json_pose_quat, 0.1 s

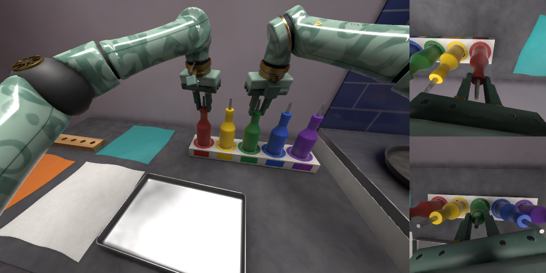R 671 -69 1047, 25 7 -97, 26 -97 0, 27. L 664 109 1050, 25 -5 -97, 21 98 0, 27. Base. Camera 225 17 1234, 81 16 -56, 20 -98 0
{"right": {"position": [0.671, -0.069, 1.047], "rotation": [0.016, -0.983, -0.130, -0.127], "gripper": 0.027}, "left": {"position": [0.664, 0.109, 1.050], "rotation": [0.130, 0.104, 0.986, -0.011], "gripper": 0.027}, "base": [0.000, 0.000, 0.000]}

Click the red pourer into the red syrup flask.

{"right": {"position": [0.672, -0.069, 1.048], "rotation": [0.017, -0.983, -0.130, -0.124], "gripper": 0.000}, "left": {"position": [0.664, 0.108, 1.053], "gripper": 0.000}}
